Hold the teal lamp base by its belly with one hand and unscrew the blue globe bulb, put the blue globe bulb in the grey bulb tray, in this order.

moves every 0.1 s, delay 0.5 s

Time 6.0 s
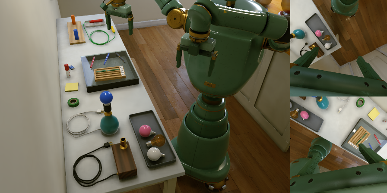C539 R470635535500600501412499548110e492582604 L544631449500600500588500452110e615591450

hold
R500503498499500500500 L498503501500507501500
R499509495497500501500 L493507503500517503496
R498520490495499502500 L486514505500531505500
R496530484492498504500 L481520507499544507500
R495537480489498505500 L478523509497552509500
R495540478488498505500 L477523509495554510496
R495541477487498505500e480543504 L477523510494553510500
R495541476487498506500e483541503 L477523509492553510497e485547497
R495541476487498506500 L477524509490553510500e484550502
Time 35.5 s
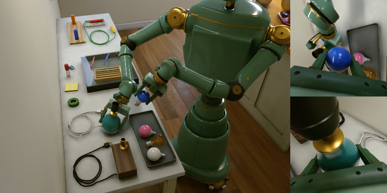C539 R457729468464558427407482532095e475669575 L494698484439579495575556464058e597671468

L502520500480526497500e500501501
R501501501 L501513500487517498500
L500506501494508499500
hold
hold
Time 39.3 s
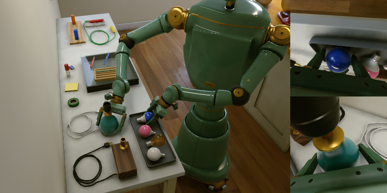C539 R456732468474561425405499532110e474667575 L501733486439579495509500400072e602676467

R505470542 L508458501e501484485
R501472545 L506457501e499484487
R498476543 L504460501e497483489
R498482533500499500500 L502469501
R499488521 L501479500
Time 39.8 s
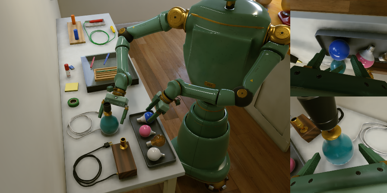C539 R459722480474562426405499532110e472658587 L504721486438579494509500400072e605673461

R500495510
L500497500
hold
R500499501
hold
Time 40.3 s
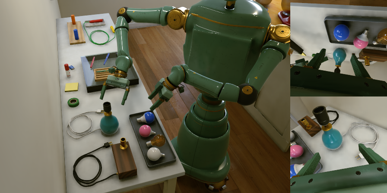C539 R459712499475562426405500532110e471636599 L506703487439579495509500400072e604665456

hold
hold
hold
hold
L500500500
L500500500500499500500
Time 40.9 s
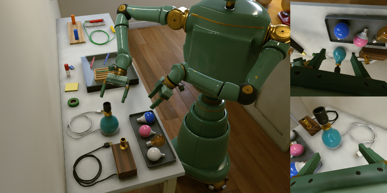C539 R459711500475562426405500532110e471635599 L506703487439579495509500400072e604665456

hold
hold
hold
hold
hold
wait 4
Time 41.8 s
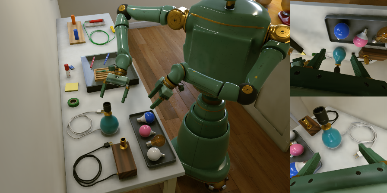C539 R459711500475562426405500532110e471635599 L506703487439579494510500400072e604665456

hold
hold
hold
hold
hold
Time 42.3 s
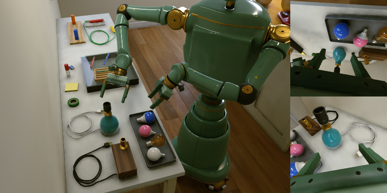C539 R459711500475562426405500532110e471635599 L506703487439579494510500400072e604665456

done
